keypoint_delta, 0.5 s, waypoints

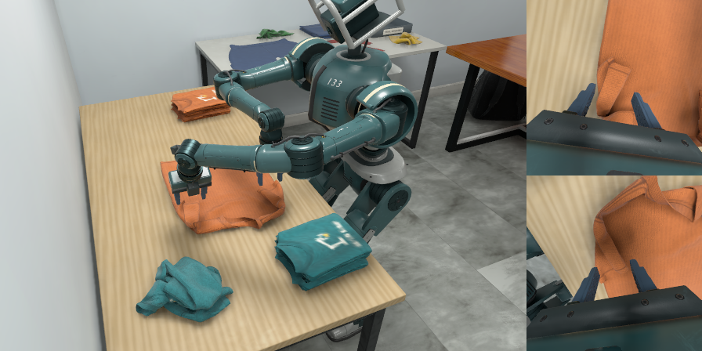R 20 756 1062, -1 100 1, -93 0 -36, 55. L -216 756 970, -13 93 33, 94 0 35, 65. Base. Camera 1619, 0 57 82, 100 0 0

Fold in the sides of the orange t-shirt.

R480537519500499506500500506 L490531551510508477510509477
